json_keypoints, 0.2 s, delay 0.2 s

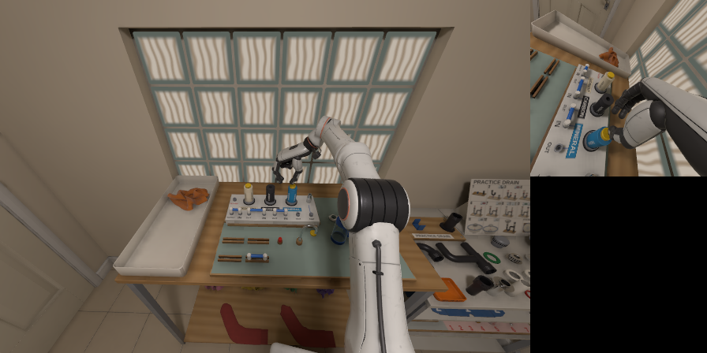R 730 207 180, 1 0 -100, 18 98 0, 29, tips 22 43 176, 34 93 178, 9 93 178, -14 57 94, -30 56 85. Base. Camera 27 173 698, 80 16 -58, 19 -98 0
{"arm": {"points": [729.0, 207.3, 299.7, 725.5, 183.2, 179.7, 734.4, 231.6, 179.8], "thumb": [22.1, 42.8, 175.7], "index": [33.9, 93.2, 177.8], "middle": [9.3, 93.4, 177.9], "ring": [-13.7, 56.8, 93.6], "little": [-30.1, 55.5, 84.5]}, "base": [0.0, 0.0, 0.000]}

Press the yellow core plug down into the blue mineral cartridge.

{"arm": {"points": [728.2, 205.1, 274.8, 723.9, 178.7, 154.7, 733.9, 233.0, 155.0], "thumb": [21.0, 37.4, 177.1], "ring": [-13.8, 56.7, 93.5], "little": [-30.5, 55.7, 84.2]}, "base": [0.0, -0.1, 0.000]}
